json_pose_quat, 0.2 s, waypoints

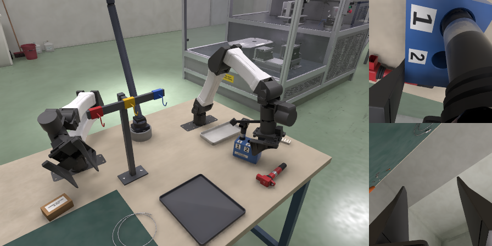R 270 -309 963, 97 5 -25, 7 88 47, 75. L 431 298 908, 13 6 -99, -35 94 1, 60. Camera 920 -380 1493, -71 49 -51, 57 82 -1
{"right": {"position": [0.270, -0.309, 0.963], "rotation": [0.589, 0.175, 0.771, 0.168], "gripper": 0.075}, "left": {"position": [0.431, 0.298, 0.908], "rotation": [0.071, -0.177, 0.981, 0.018], "gripper": 0.060}}

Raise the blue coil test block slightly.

{"left": {"position": [0.432, 0.298, 0.943], "rotation": [0.068, -0.198, 0.978, 0.022], "gripper": 0.050}}
